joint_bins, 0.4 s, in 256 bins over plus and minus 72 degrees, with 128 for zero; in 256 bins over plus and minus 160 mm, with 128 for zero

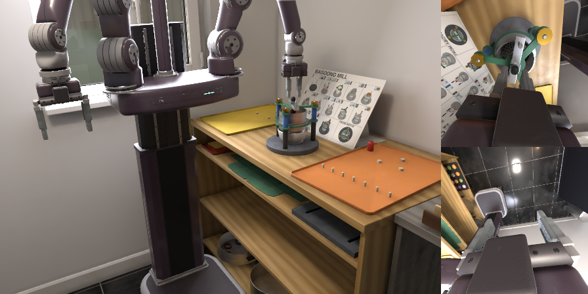R joints 43 -3 35 112 0 36 -43, 273 -389 300, 0 0 -100, 0 -100 0, 94. L joints 85 17 23 122 -1 18 -111, 85 480 227, -1 0 -100, -45 -89 0, 29. Torso joints 874. Base. Camera 1229 -448 572, -83 42 -36, 47 88 -5

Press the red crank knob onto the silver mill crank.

128 128 128 128 128 128 128 255 110 133 125 116 109 132 153 106 128 128 128 128
